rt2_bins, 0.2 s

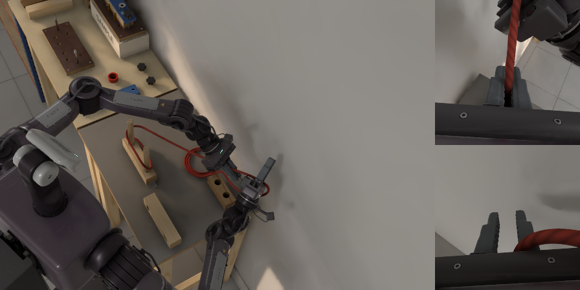R 630 -279 357, 81 8 59, 58 7 -81, 20. L 573 -203 253, 9 -76 -64, -99 -12 0, 6. Base. Camera -168 -565 1663, 47 29 -84, 64 -77 10

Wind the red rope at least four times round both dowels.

0 129 134 129 128 128 128 208 111 144 113 130 129 130 246 128 128 128
